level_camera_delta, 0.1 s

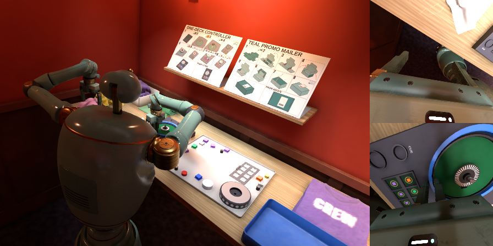R -99 764 1225, 0 100 -1, 70 1 71, 15. L -480 627 1256, -1 100 0, 91 1 -42, 110. Base. Camera 826, 5 49 87, 99 -11 0

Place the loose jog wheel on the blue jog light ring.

R515485488 L500500500 B500500500
